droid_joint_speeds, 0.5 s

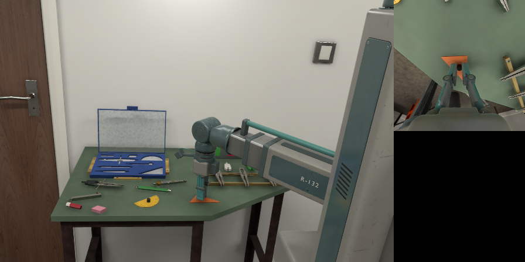R joints -44 93 38 38 0 -93 -14, 432 376 22, 0 0 -100, 85 -52 0, 10. Torso joints 535. Camera -549 519 630, 93 -11 -36, -9 -99 6

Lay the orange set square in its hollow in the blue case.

[0.00, 0.06, 0.003, 0.003, 0.00, -0.06, 0.05, 0.92, 0.000]
